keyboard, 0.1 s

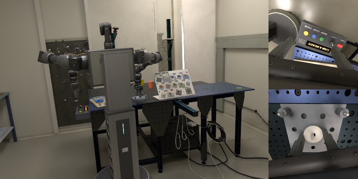R 13 535 2216, 0 100 0, -44 0 90, 48. L -582 425 1967, 0 100 0, -36 0 93, 102. Base. Camera 574, -1 20 98, 100 7 0

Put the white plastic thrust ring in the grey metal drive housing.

R> f1 x9
